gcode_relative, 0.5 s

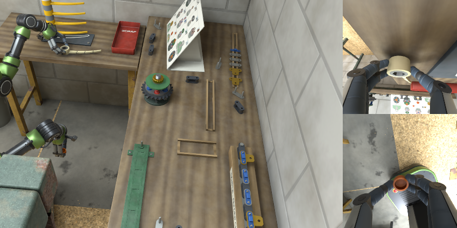R 374 -29 593, 0 0 -100, -38 -92 0, 23, tips 0 -20 145, 12 19 146, -12 20 146. L 439 517 781, 54 -30 -79, 48 88 -1, 40, tips 0 28 145, 12 -30 146, -12 -29 146. Base. Camera 514 -1069 1894, 24 65 -72, 96 -26 8

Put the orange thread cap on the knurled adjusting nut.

T1 G91 G1 X0.0 Y0.0 Z0.0 A0.0 B0.0 C0.0 S7.7
T2 G91 G1 X-1.6 Y-0.4 Z-5.5 A0.0 B0.0 C0.0 S25.3
